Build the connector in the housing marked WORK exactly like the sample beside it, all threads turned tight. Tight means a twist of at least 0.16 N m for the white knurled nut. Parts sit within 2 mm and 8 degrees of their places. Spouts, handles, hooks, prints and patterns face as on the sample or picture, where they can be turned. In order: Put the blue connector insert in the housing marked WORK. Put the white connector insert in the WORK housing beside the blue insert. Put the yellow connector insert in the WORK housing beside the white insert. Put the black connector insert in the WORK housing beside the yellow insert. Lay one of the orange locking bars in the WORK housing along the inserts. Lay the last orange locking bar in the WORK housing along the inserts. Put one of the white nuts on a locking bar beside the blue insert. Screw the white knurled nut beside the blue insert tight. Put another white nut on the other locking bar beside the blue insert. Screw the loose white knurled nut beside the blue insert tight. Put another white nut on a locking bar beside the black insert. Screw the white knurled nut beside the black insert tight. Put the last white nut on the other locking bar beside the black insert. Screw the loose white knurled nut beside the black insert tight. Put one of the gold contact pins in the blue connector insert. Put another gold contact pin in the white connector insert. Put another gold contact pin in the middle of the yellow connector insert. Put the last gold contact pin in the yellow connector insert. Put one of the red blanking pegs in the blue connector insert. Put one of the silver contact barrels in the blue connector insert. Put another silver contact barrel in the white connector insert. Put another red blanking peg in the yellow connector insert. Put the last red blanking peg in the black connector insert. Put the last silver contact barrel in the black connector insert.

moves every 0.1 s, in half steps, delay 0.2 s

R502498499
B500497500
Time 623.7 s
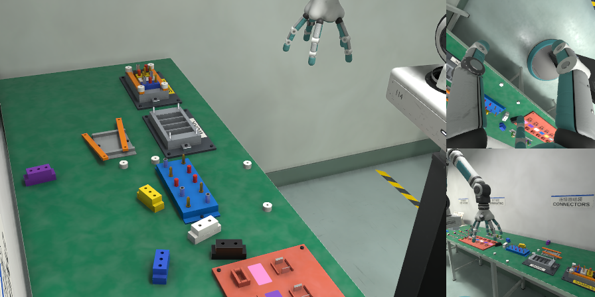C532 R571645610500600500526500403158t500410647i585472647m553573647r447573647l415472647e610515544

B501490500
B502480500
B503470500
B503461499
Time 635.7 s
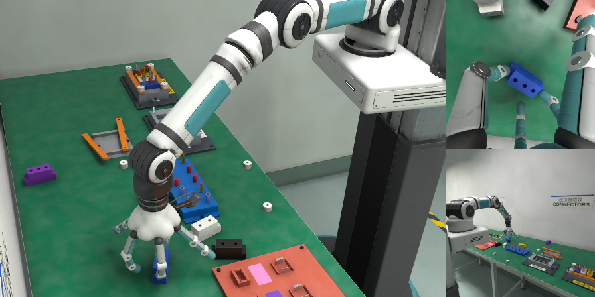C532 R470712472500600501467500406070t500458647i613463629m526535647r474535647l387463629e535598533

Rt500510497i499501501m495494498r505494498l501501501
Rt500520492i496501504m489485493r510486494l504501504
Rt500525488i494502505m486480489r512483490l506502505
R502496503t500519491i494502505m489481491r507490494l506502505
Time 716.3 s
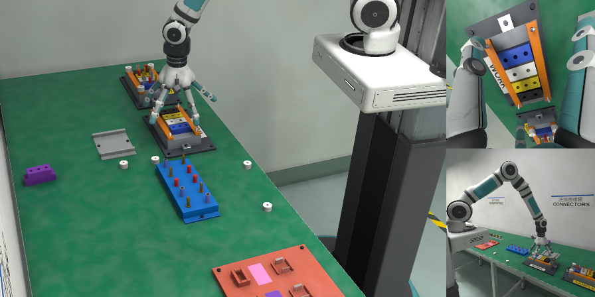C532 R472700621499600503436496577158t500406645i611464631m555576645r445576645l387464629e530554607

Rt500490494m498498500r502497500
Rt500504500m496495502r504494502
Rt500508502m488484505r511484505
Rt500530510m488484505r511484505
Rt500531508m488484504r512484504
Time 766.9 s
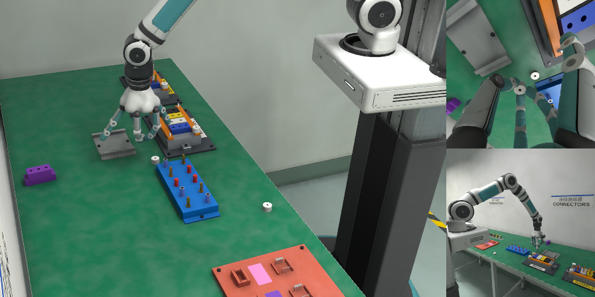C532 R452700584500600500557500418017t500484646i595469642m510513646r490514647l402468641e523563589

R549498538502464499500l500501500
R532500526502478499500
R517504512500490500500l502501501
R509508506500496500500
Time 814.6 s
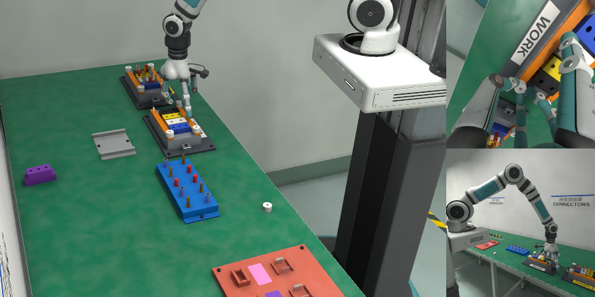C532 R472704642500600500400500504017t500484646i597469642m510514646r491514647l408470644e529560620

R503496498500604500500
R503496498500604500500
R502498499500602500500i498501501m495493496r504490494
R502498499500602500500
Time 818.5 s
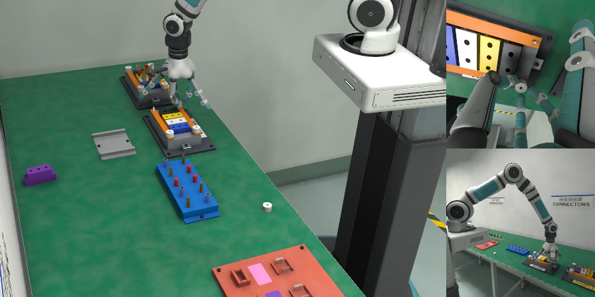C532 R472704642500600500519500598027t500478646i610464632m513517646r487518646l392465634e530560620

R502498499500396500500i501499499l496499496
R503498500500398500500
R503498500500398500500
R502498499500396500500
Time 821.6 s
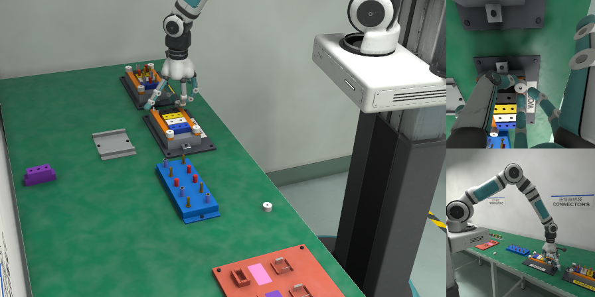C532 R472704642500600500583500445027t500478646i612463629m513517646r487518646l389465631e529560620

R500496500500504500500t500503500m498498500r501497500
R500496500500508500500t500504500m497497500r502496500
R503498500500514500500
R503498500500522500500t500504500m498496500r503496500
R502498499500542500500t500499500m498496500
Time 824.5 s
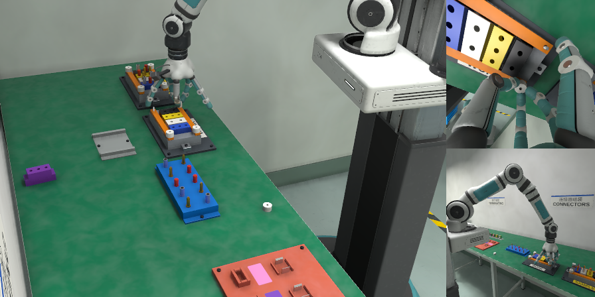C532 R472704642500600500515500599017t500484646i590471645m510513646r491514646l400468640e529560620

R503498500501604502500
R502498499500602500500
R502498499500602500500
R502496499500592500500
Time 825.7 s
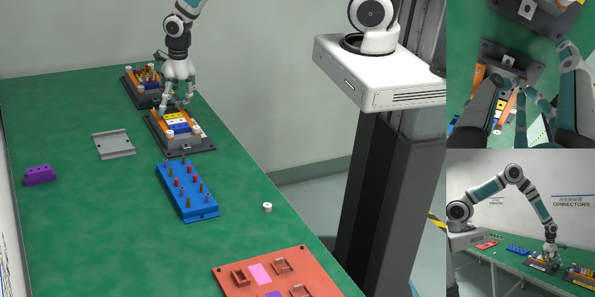C532 R472704642500600500599500486017t500484646i590471645m510513646r491514646l400468640e529560620

R503496500500492500500i501500500m501500500r500501500
R502496499500488500500t500499500m501500500r500501500
R502498499500482500500m501501500r499501500
R502498499500460500500t500498500m501502500r498502500
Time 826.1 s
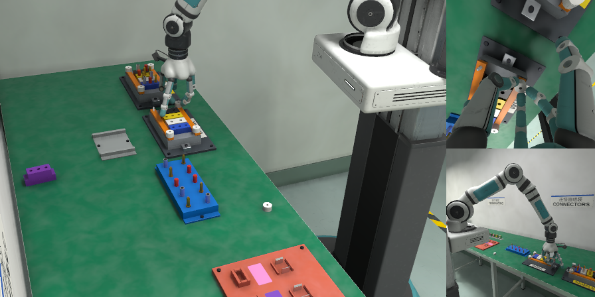C532 R472704642500600500600500491020t500482646i591471644m511515646r490515646l400468640e529560620

R503498500500436500500r499501500
R503498500500416500500
R503498500500404500500t500498500i511496494m501501500r499501500l494498495
R502498499500398500500i514495491m501501500r498501500l493498495
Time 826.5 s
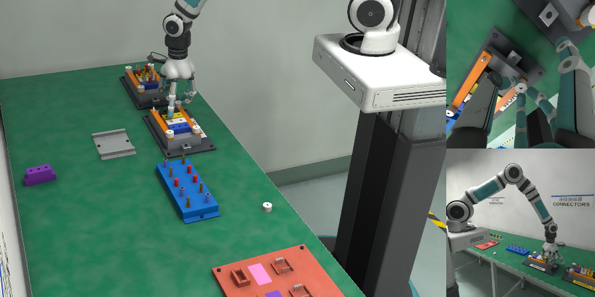C532 R472704642500600500598500522024t500480646i591471645m512516646r489517646l400468640e529560620

R502498499500396500500i517494488m501501500l493498494
R502498499500396500500m501501500l492497493
R503498500500398500500i509497493l493498494
R503498500500398500500
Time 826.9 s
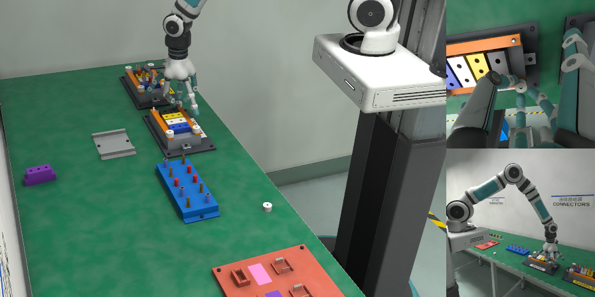C532 R472704642500600500556500583027t500478646i603467637m513517646r488517646l395466636e529560620

R502498499500396500500
R500498500500396500500i501500499r499500500l499500499
R500498500500396500500
R503498500500398500500
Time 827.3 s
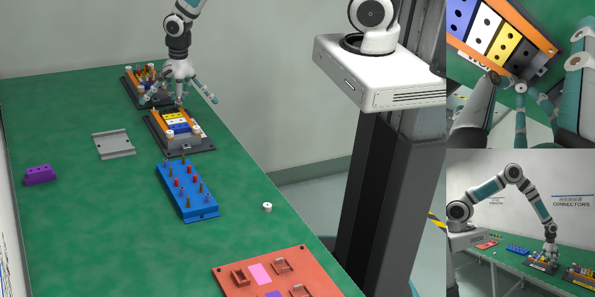C532 R472704642500600500481500598028t500478646i612464630m513518646r487518646l388464630e530560620

R503498500500398500500i502499498
R503498500500396500500
R502498499500396500500
R502498499500398500500i501500499
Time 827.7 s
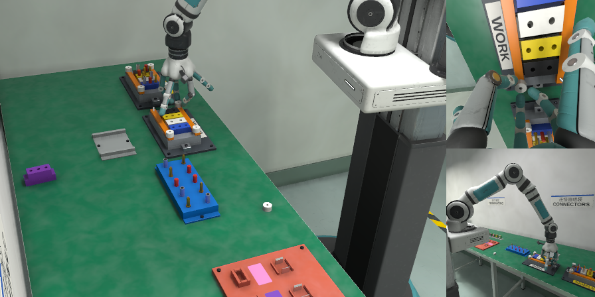C532 R472704642500600500417500556028t500478646i611464631m513518646r487518646l387464629e530560620

R502498499500398500500
R502498499500396500500
R503498500500396500500
R503498500500396500500i502499498
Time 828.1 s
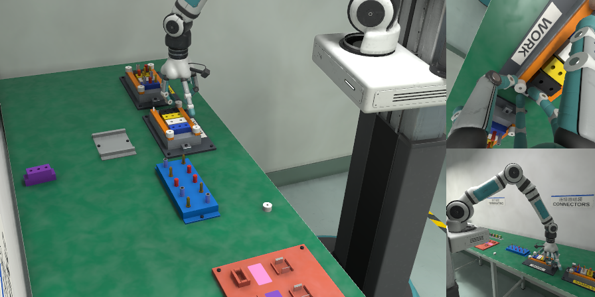C532 R472704642500600500402500480028t500478646i612464630m513518646r487518646l387464629e530560620

R502498499500396500500
R502498499501398502500
R502498499501398502500i501500499
R503498500500396500500
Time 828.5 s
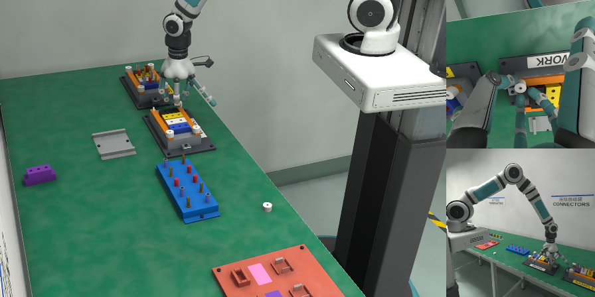C532 R472704642500600499445500416028t500478646i612464630m513518646r487518646l387464629e529560620

R503498500500396500500
R503498500500398500500
R502498499500398500500
R502498499501408502500i502499498
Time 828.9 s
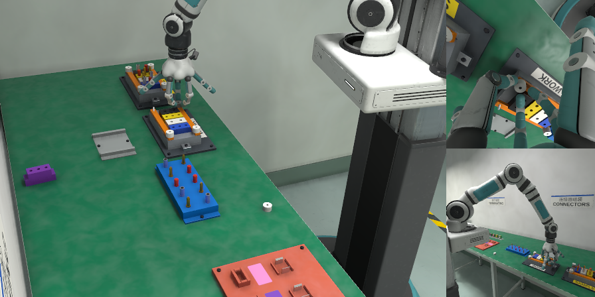C532 R472704642500600500521500402028t500478646i612464630m513518646r487518646l387464629e530560620

R502500499501424502500
R502500499500452500500
R501500502500480500500i500500499
hold
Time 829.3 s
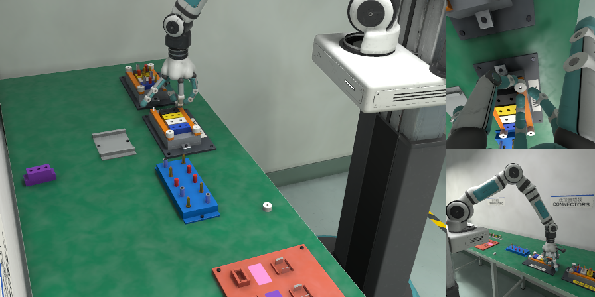C532 R472704642500600500578500438028t500478646i612464630m513518646r487518646l387464629e529560620

R503498500
Rr500501500
R502498499500504500500t500503500m498498500r502498500
R502498499500506500500t500504500m497497500r504496500
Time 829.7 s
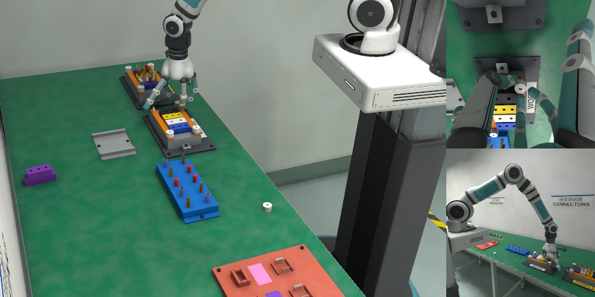C532 R472704642500600500584500445028t500478646i609464632m513518646r487518646l387464629e529560620

R502498499500510500500t500504500m497497500r505493500
R502498499500518500500t500504500m497496500r502497500
R502498499500534500500t500499500m497496500r501499500
R503498500500556500500m499498500r499501500
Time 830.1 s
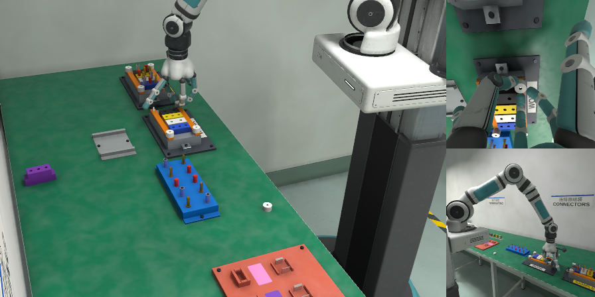C532 R472704642500600500581500441021t500482646i608465633m511515646r489515646l387464629e529560620

R503498500500578500500t500505498i504499497m498498498r502496498l501500501
R503498500500594500500t500510495i501500499m496496496r504493496l505501504
R502498499500600500500t500512494i497501502m494494495r506490495l506502505
R502498499500602500500i494502505l506502505
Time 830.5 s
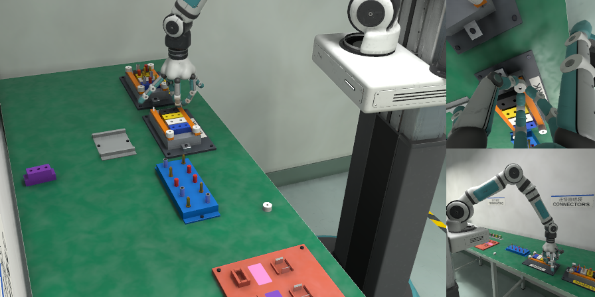C532 R472704642500600500551500414020t500481647i609465633m510513647r490515647l387464629e529560620

R502498499500604500500i494502505l506502505
R502498499500604500500i494502505l506502505
R502498499500604500500i494502504l506502504
R502498499500604500500t500510495i494502504l506502504
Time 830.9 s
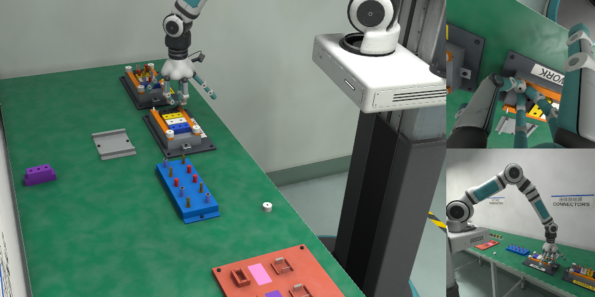C532 R472704642500600500476500403017t500483646i605466636m510513646r491514647l394466635e529560620

R503498500500604500500i495501503m494495496l507502504
R503498500500604500500i495502503r505490494l507502504
R503498500500604500500i495501503l507502504
R503498500500602500500i496501502l507502504
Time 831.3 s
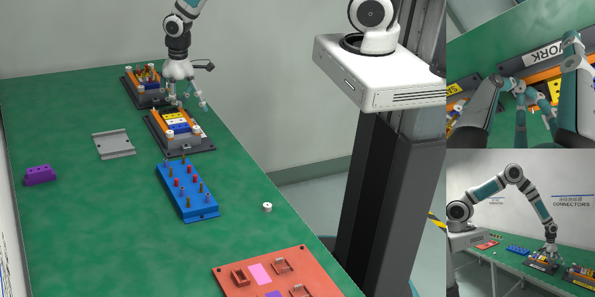C532 R472704642500600500414500449017t500483646i598468641m510513646r491514647l401468640e529560620

R503498500500602500500
R502498499500604500500i498501501m493495496
R502498499500604500500i497501501
R503498500500604500500
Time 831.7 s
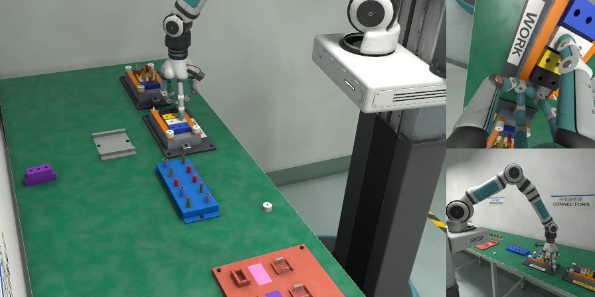C532 R472704642500600500403500525017t500484646i593469643m510513646r491514647l409470645e529560620

R504498499500604500500
R504498499500604500500i498501501
R504498499500604500500
R504498499500604500500
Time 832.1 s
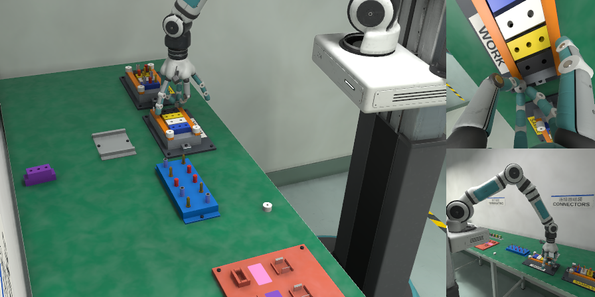C532 R472704642500600500450500587017t500484646i590471644m510513646r490514646l410471645e529560620

R503498498500604500500
R503498498500602500500
R504498499500602500500
R504498499500604500500
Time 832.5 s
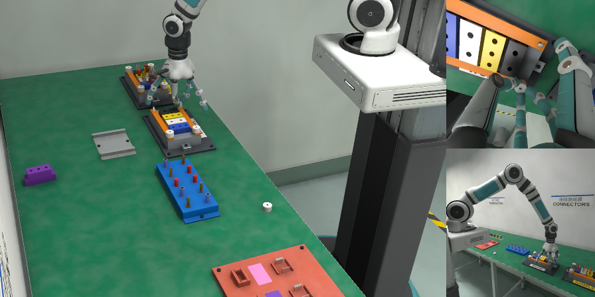C532 R472704642500600500527500596017t500484646i589471645m510514646r490514646l410471645e529560620

R503498498500604500500
R503498498500604500500
R503498498500598500500
R503498498500582500500
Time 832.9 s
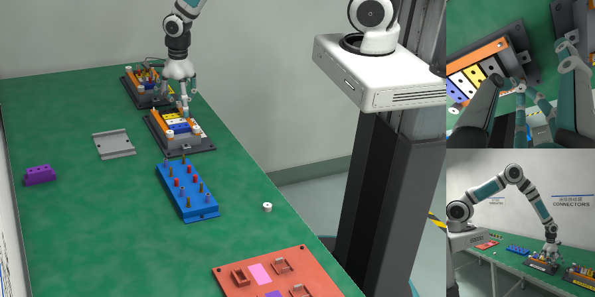C532 R472704642500600500587500549017t500483646i589471645m510513646r491514646l410471645e529560620

R503498498500560500500
R503498498500532500500t500509495m492495495
hold
hold
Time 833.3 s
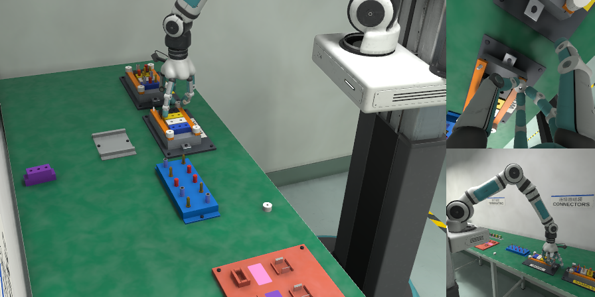C532 R472704642500600500599500490017t500483646i589471645m510513646r491514646l410471645e529560620

R502496499500496500500t500508496m493496497r505491495
R502494499500492500500t500504498m497498499r502496498
R503496498500490500500t500500499m501500500r500501500
R503496498500490500500t500499500
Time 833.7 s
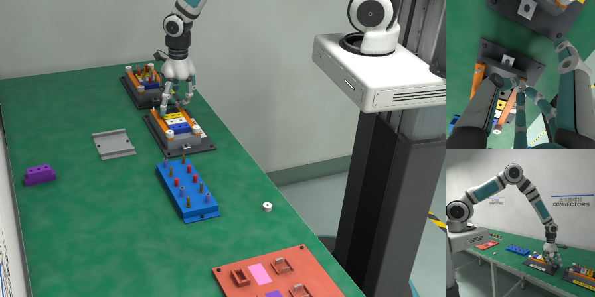C532 R472704642500600500599500486017t500483646i589471645m509513646r490513646l410471645e529560620

R502496499500488500500m501501500r500501500
R502496499501482502500t500499500r499501500
R502498499501460502500t500498500m501502500r499502500
R502498499500436500500r498502500
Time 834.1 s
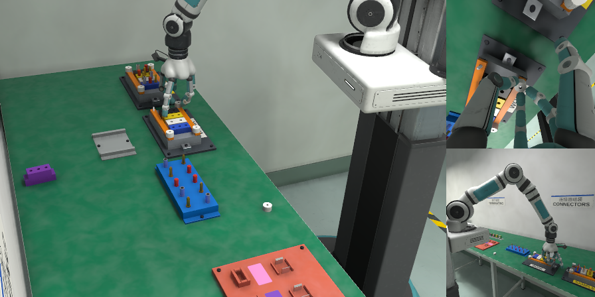C532 R472704642500600500600500494020t500481646i589471645m511514646r490515647l410471645e530560620

R500498500500416500500t500498500i509497495m501502500r498502500l491497495
R500498500500404500500i515495491m501502500r498502500l487496492
R503498500500400500500t500499500i518494489m501502500l483495489
R503498500500398500500i515495490l487496491
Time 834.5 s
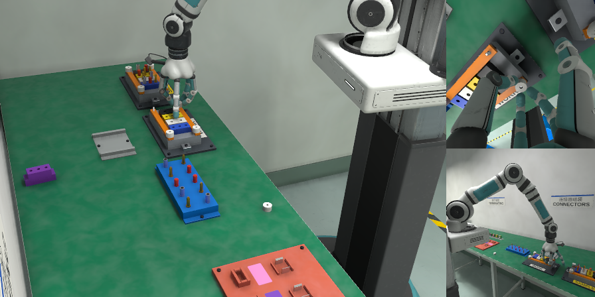C532 R472704642500600500593500538024t500479646i590471645m512516646r488517647l409470645e530560620

R503498500500398500500i510497492m501501500l489497492
R502498499500398500500l494498494
R502498499500398500500i504499496
R502498499500398500500l497499497
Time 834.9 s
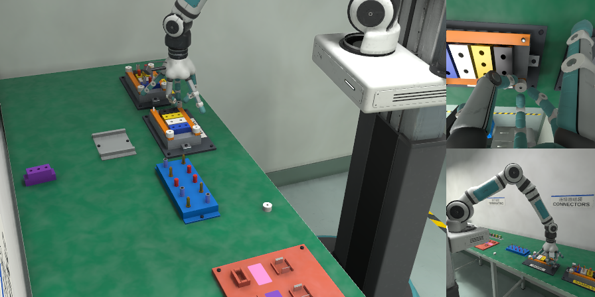C532 R472704642500600500540500592028t500478646i609465632m513518646r487518647l391465633e530560620

R503498500500398500500
R503498500500398500500
R503498500500398500500
R502498499500398500500l497499497
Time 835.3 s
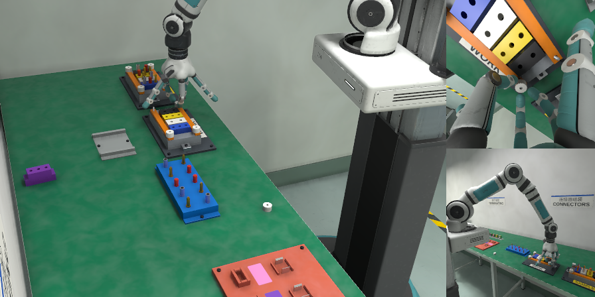C532 R472704642500600500464500593028t500478646i610465632m513518646r487518647l390465632e530560620

R500498500500398500500
R500498500500398500500l497499497
R503498500500398500500
R503498500500398500500
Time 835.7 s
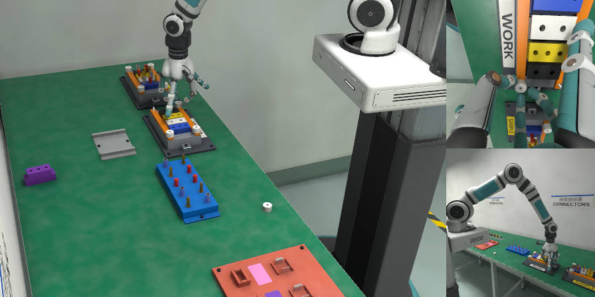C532 R472704642500600500409500541028t500478646i610465632m513518646r487518647l389464631e530560620

R502498499500398500500
R502500499500406500500
R502500499500424500500
R503500500500448500500
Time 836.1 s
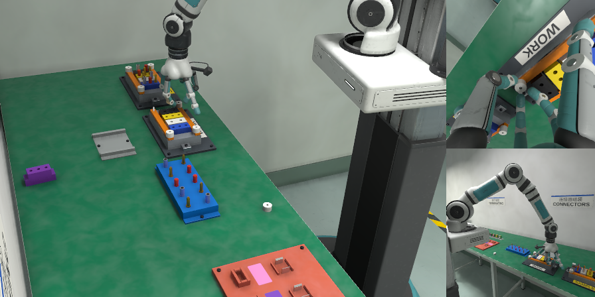C532 R472704642500600500406500465028t500478646i610465632m513518646r487518647l388464630e530560620

R503500500500474500500
Rm501500501
Rm501501501
hold
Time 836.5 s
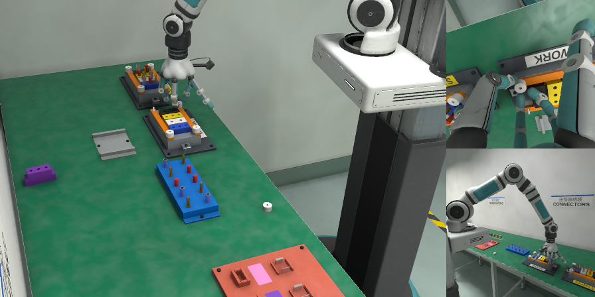C532 R472704642500600500429500430028t500478646i610465632m512518646r487518647l388464630e529560620

Rt500501500i503499497m501501501r501499500l499499499
R502498499500504500500t500504500m498497501r503496500
R502500499500508500500t500505500
R502500499501512502500t500505500m498497500r503496500l499500499
R502498499501518502500t500505500m497496500r503496500
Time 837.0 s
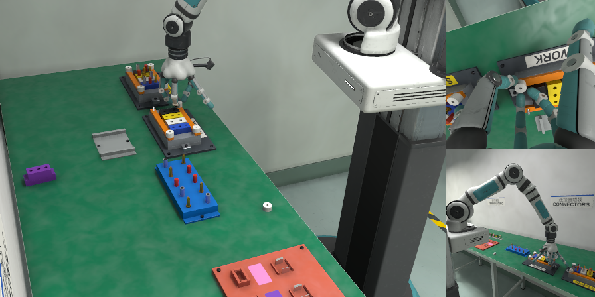C532 R472704642500600500428500431025t500479646i610465632m512517646r488517647l388463630e529560620

R503498500500538500500t500504498i502499498m497497498r503496498
R503500500500560500500t500510494i499500501m494493495r505492494l502501502
R502500499500580500500t500515490i496501503m491489491r508488491l505502504
R502498499500594500500i493502505l507502506
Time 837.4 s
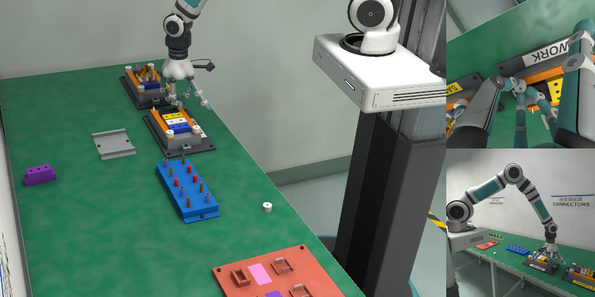C532 R472704642500600500417500445019t500483647i610464632m510514647r490515648l389464631e529560620

R503498500500602500500i493502505l507502506
R503498500500604500500t500513492i494502505m493489493l504501503
R503498500500604500500i494502504l503501502
R503498500500606500500i494502504l502501502
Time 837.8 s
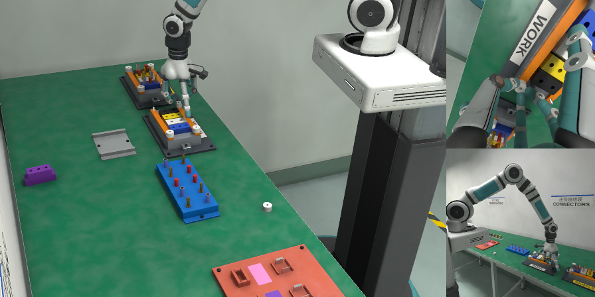C532 R472704642500600500400500510016t500485645i604466636m509513646r491514646l396466637e529560620

R502498499500606500500m492490493l503501502
R502498499500604500500i495502503
R503498500501604502500i495502503r506488493l501500501
R504498499501604502500t500511493
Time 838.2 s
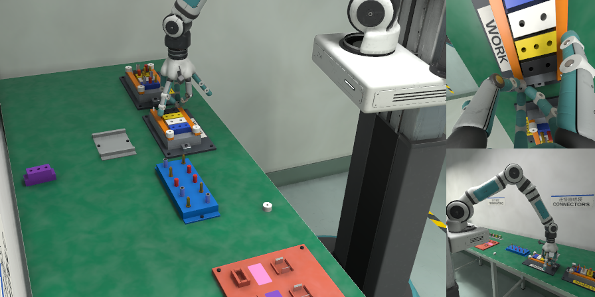C532 R472704642500600500438500578016t500485645i598468641m510513646r491514646l399467639e529560620

R503498498500604500500t500508495m494493495r504491495l496499497
R502498499498604501500t500504498i500500499m496496497r501494497l496499497
R503498500500606500500t500502499i504498497m497498498r500496498l495499497
R503498498500606500500i507497495l497499498
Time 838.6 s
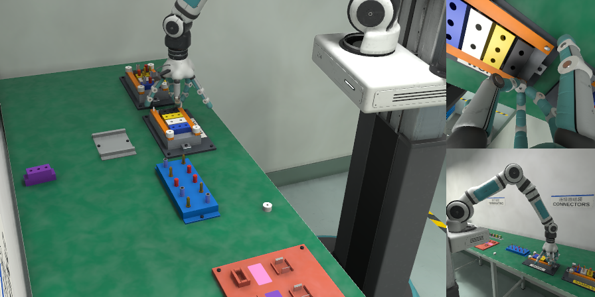C532 R472704642500600500512500599016t500485645i593470644m510513646r491514646l401468641e529560620

R503498498500604500500t500505498i508497496m496497498r501496498l497499498
R502498499500604500500t500506497m496496497r502494497l497499498
R502498499500602500500i501500499m495495497
R503498498500586500500t500507496i502499498m494495496r503493496l498499499
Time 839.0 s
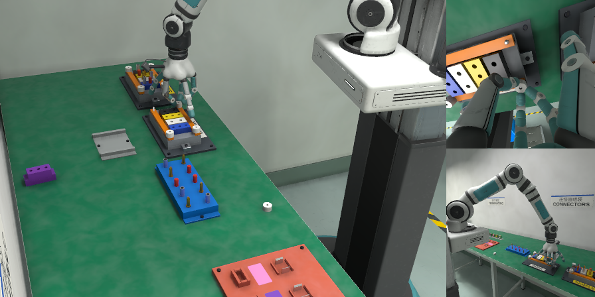C532 R472704642500600500579500561018t500483646i599468640m510514646r491514646l397467638e529560620

R503498498500564500500t500508496m493495496r502492496
R502498499500536500500i498501501l501500500
Rl502501502
Ri495502503l504501503
